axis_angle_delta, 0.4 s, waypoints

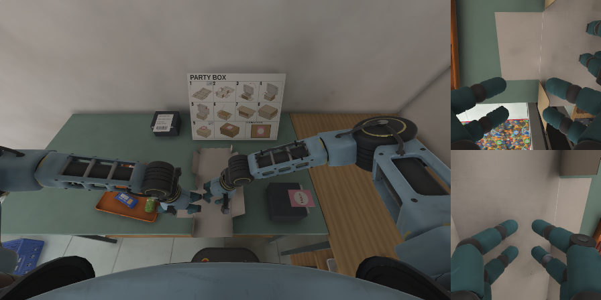R 337 46 38, -1 39 -92, -1 92 39, 15, tips 18 -16 132, 19 14 131, -19 14 131, -19 -17 132. L 287 143 67, -1 -6 -100, 0 -100 6, 37, tips 18 26 111, 19 -27 111, -19 -26 111, -19 26 111. Base. Head 0 54. Camera 126 1 634, 58 0 -81, 0 -100 0

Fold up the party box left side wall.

right position: -4.1 1.0 -0.1; rotation: -1.00 0.00 0.00 10.3; gripper: 1.4; thumb: 0.0 0.1 0.0; index: 0.0 0.0 0.0; middle: 0.0 0.0 0.0; ring: 0.0 0.2 -0.1
left position: 5.4 2.1 -3.3; rotation: -0.99 -0.11 0.02 6.7; gripper: 3.6; thumb: 0.0 0.0 0.0; index: 0.0 0.0 0.0; middle: 0.0 0.0 0.0; ring: 0.0 0.0 0.0
base: 0.0 0.0 0.0
head: 0.1 -0.1
